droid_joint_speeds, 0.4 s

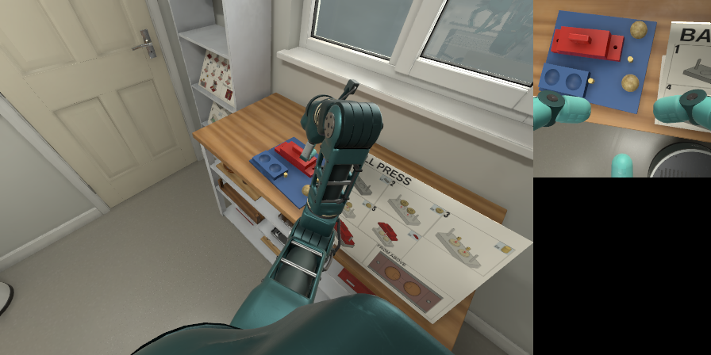R joints 72 50 122 31 -107 156, 301 -466 323, 22 -46 -86, -85 35 -40, 56, tips 0 -36 141, 31 18 141, -31 18 141. Torso joints 575. Base. Head -45 49. Camera 86 -55 688, 47 -47 -75, -70 -71 0

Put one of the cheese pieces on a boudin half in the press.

[0.00, 0.00, 0.01, 0.00, 0.00, 0.00, 0.62, 0.000, 0.000, 0.000, 0.000, 0.000, 0.000, 0.000, 0.000, 0.000, 0.000, 0.269, -0.023, -0.439, 0.00, 0.00]
